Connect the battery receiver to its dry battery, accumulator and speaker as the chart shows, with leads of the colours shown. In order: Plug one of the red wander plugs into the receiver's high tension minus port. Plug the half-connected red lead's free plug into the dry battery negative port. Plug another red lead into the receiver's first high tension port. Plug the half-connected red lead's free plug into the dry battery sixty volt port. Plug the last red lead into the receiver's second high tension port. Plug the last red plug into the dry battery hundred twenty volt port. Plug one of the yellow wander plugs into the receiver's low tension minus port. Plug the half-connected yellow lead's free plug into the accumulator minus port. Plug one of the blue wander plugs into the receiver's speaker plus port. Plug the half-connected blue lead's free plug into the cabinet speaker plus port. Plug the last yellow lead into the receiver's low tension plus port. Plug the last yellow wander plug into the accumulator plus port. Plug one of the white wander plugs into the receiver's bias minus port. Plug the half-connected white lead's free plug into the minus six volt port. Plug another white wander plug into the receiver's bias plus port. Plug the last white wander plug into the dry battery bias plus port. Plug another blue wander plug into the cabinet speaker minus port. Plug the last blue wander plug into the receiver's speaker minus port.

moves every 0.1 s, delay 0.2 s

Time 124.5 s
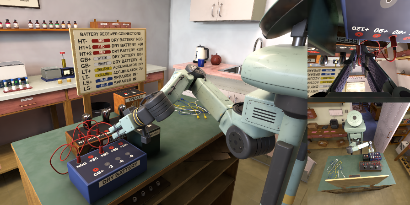C520 R467589416434555551439500421011e543548468

hold
hold
R500501500
R500503500
R500505500
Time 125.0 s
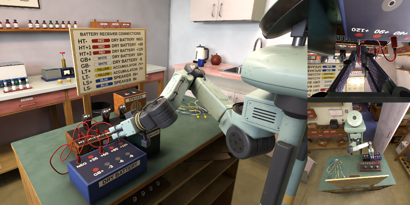C520 R467589417433553552439500421011e543548468

R500505500
R500505500e500498499
R500500500
Re500502501
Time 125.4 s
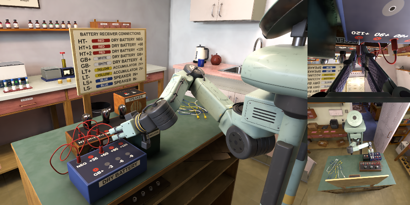C520 R467590417433553552439500421011e542548468

hold
hold
hold
hold
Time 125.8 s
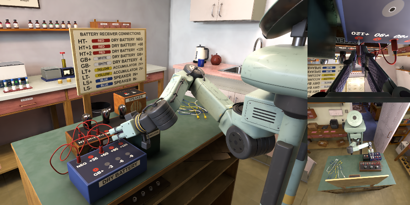C520 R467590417433553551439500421011e542549468

R500501500501500501500
R501503499
R503503498
R504504497
R504504496
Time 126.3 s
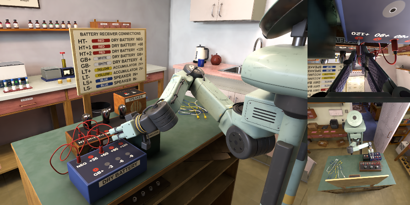C520 R467590416432551552439500421011e542548468

R505503496
R505500497
R505500496
R504501497
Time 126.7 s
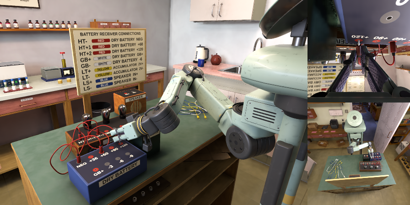C520 R468591415432552552439500421011e541548468

hold
hold
R502502498
R503501497499500498500
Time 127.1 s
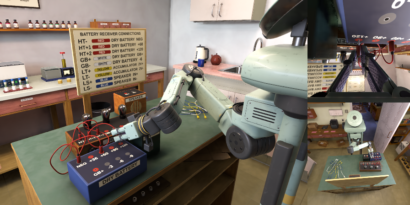C520 R469590415432551552439500421011e541548467

R504501497496500495500
R503501498493500491500
R502502498491500488500
R503502498490500486505
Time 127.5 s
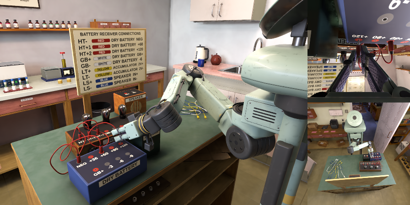C520 R470590414436558550439499421011e541550468

R503502498489500486500e502507504
R502503499489500486500
R500503500489499485500
R499504500489499486490e502503502
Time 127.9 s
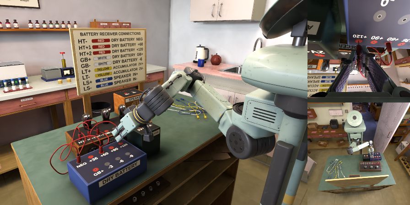C520 R470590414449576540438500421011e542553470

R499507501493500491500e503499501
R500511501497500495500e501502501
R500512500
hold
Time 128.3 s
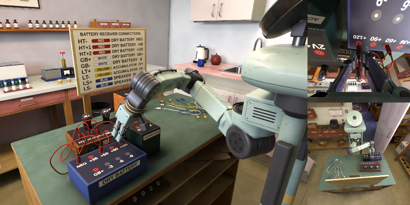C520 R470590414459586531438500421010e542553470

hold
R500508501498500498500
R500511501497500497500
R499514501
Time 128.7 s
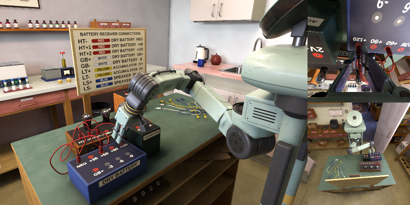C520 R470592414460587531439500421010e542554470

R499515501499500497500
R499515501
hold
hold
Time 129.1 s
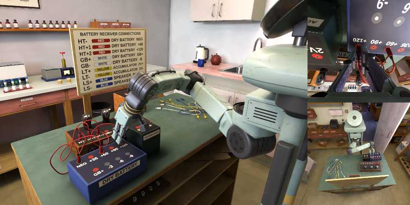C520 R470593414462588529439500421011e542555471

R499507501
R499504501500500499505
R499501501
R499499501500500500500
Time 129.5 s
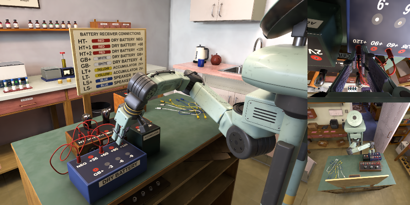C520 R470593414463588529439500421010e542555471

R499498501
hold
hold
hold
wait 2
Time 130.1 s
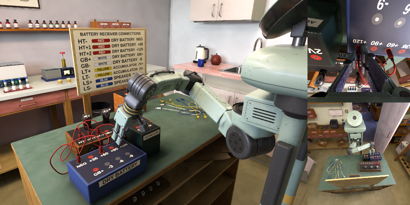C520 R470593414463588529439500421010e542555471

R500500500500500500500
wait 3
R501500500500500500510
R501500500500500500508
hold
hold
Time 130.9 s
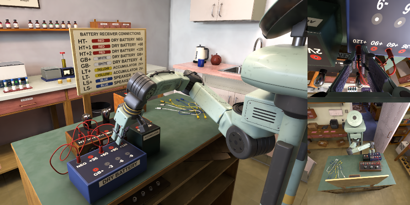C520 R470593414463588529439500421014e542555471

hold
hold
R506490495500500500506
R513479489
R521469484
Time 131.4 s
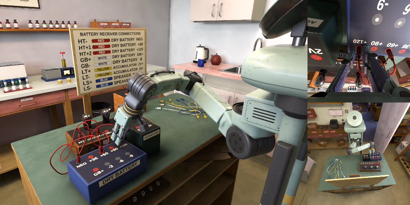C520 R470593414463588529438500421019e542555470

R524464482501497499500
R521460485504488495500e503476491
R515461492507478490500e511471491
R504472507509471487500e511485497
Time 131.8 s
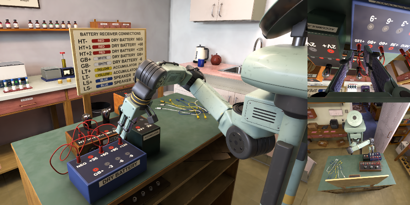C520 R480576407463588528445503417025e542546467

R494486521509468486500e508503505
R488495531508466486500e513505508
R487499534508467487500e512508509
R487501534508466488500e513505507
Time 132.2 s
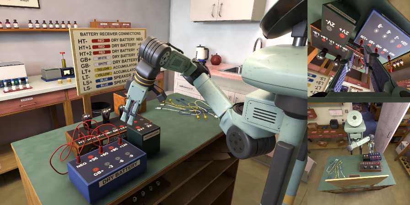C520 R479568414469592524491522403025e548543468

R486502534507466488500e511504506
R486502536507465489500e505509506
R487502534507466490500e504507505
R489503530506470491500e506499502
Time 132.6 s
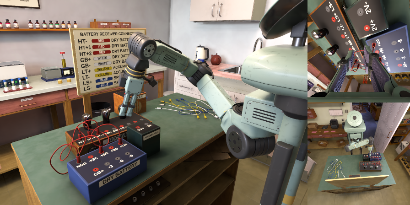C520 R473568429475595518545528415025e552547471

R490503525504474493500e503501502
R493503518503480495500e499506502
R495503513502485496500e498507502
R497502507502492498500e499503501
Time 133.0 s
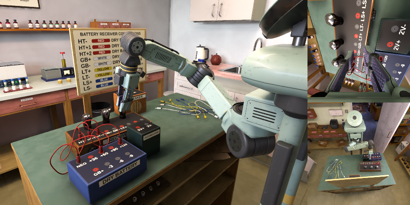C520 R469570440479597515576526441025e553548472

hold
R500500500
R500500500500500500500
hold
